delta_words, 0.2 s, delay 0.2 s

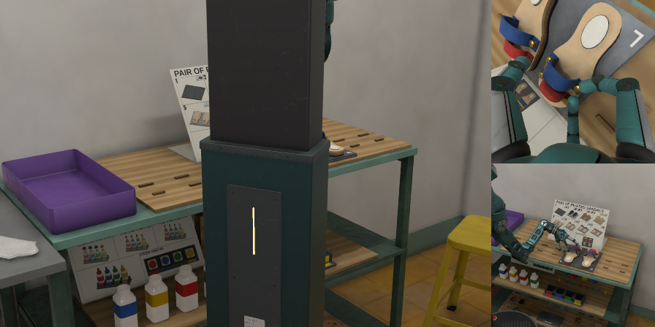R 90 580 1874, 39 86 33, -66 51 -55, 62, tips 0 -80 153, 16 10 136, -17 10 136. Base. Camera 636, 0 32 95, 100 1 0

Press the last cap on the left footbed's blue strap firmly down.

R right 4 down 8 away 3 tipaway 0 open 1t500500500i501500500m500500501 B500500500
